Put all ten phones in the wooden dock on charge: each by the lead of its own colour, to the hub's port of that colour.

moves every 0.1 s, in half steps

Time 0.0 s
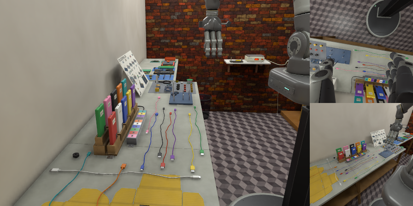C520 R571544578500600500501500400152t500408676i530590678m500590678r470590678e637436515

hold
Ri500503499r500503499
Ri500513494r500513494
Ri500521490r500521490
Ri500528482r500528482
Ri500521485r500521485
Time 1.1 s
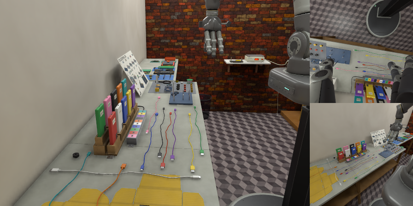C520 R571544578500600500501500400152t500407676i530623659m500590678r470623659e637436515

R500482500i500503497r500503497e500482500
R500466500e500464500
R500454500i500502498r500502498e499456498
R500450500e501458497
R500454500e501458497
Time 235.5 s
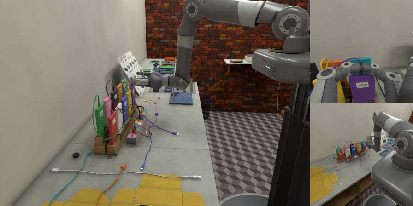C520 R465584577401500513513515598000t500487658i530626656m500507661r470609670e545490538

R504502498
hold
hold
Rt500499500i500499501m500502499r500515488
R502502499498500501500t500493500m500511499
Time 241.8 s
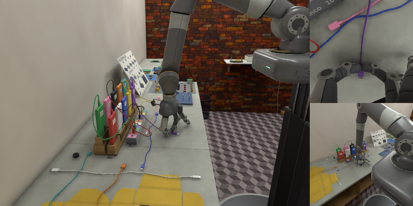C520 R515631509504600505559493580000t500488657i530625657m500509661r470619662e538467500

Rt500501499i500496504m500494497r500504497
Rt500501499i500494505r500502498
hold
Ri500498502
R503502501i500497502r500496503
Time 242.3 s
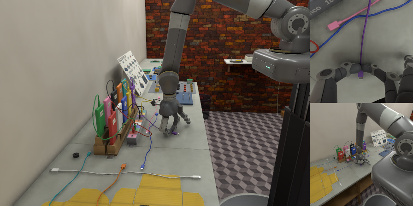C520 R515631509505600505559493580000t500487657i530620661m500508660r470621660e538467500

R503496501
R503490501i500498501
R500480500i500499501
R500472500i500499501r500498501
R500474500i500496503r500497502e511478506
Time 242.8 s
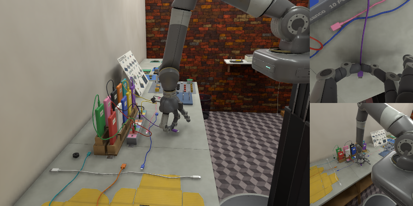C520 R515626509505600505559493580000t500486657i530617664m500507660r470616664e540464500

R500480500r500496503e509484507
R500490500i500496503e505492502
Rr500497502e502498499
hold
hold
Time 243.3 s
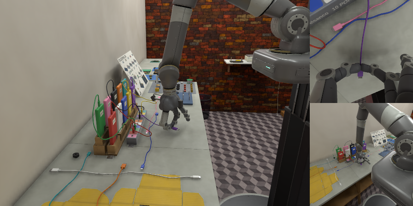C520 R515625509505600505559493580000t500486657i530612667m500507660r470611667e541462500

Rt500514495i500508494r500507495
Rt500516492i500512491r500512491
Rt500516491i500511491
Rt500516491i500508493r500509492
Rt500516491
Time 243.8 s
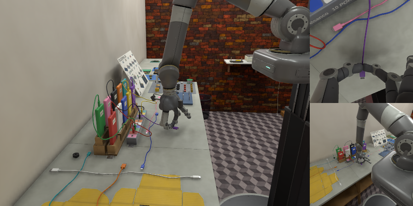C520 R515625509505600505559493580000t500493658i530624657m500512661r470624658e541462500

Rt500516490
Rt500516490
hold
hold
hold
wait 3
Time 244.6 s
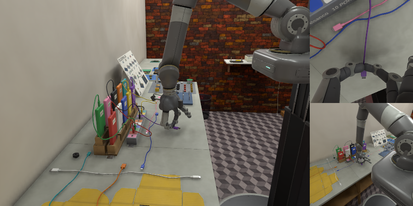C520 R515625509505600505559493580000t500496659i530626656m500515662r470626655e541462501

hold
hold
hold
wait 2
R501492502
R504482505497498503500
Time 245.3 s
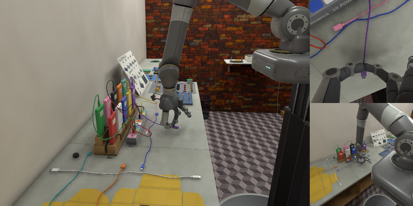C520 R515623509504600505559493580000t500496659i530626656m500515662r470626655e542461501

R509464511489492509500
R515450520484486513500
R513452525483486516500
R511460521482488519500
R511464519484488518500
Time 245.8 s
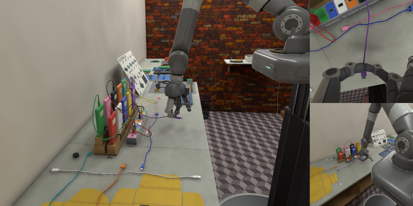C520 R518612514490599491549513586000t500496659i530626656m500515662r470626655e555451521

R511464521483488516500e572484595
R508466523484490518500
R502468525488492523500
R500470526491492524500
R500470524489492524500
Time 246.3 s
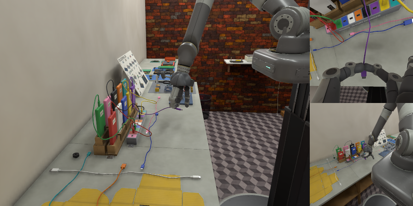C520 R519603521473594479536530588000t500496659i530626656m500515662r470626655e575448545

R493472529492494532500
R482474538500498546500
R470482537508502553500e591556585
R459492531515508555500e569578579
R454504529521512554500e550602574
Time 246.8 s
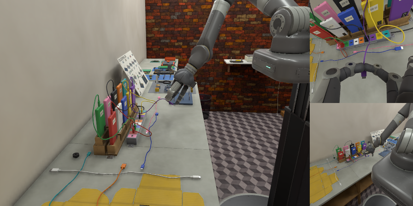C520 R510597530436575486522536591000t500496659i530626656m500515662r470626655e599459567

R454512524522514551500e531624567
R455514522524514551500e514634557
R454518520526514550500e486634539
R451524517526514550500e458634518
R445526515527512552500e442634503
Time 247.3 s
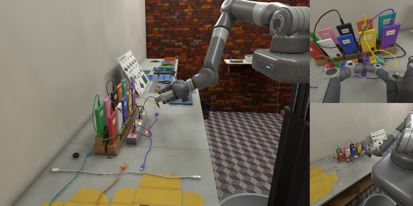C520 R496600537408538509518523596000t500496659i530626656m500515662r470626655e598492579

R444528516529510553500
R445530513527508547500e456640484
R446530510520506537500
R448528505512502523500
R456526504506502513500
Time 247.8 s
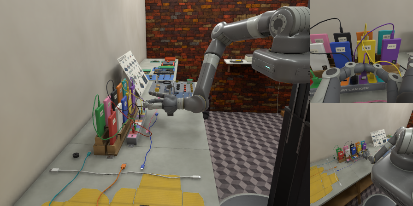C520 R481606541402503517518510598000t500496659i530626656m500515662r470626655e588523575

R468518501
R480512500
R490506498
hold
hold
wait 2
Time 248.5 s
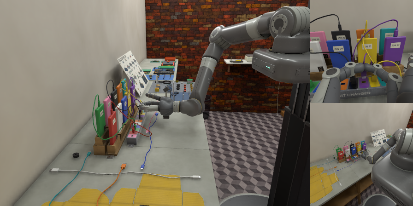C520 R477608541402502518518510598000t500496659i530626656m500515662r470626655e585527573

hold
hold
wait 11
R498504501
R497510499503502501500
R499512498
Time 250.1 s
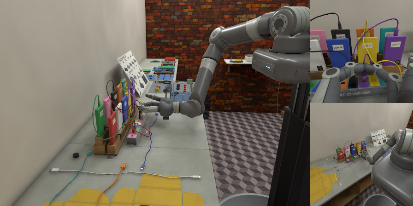C520 R477610541402502519519509598000t500496659i530626656m500515662r470626655e585529572

R499512498
R500512500502502499500
R499510498
R497508499
R496508500
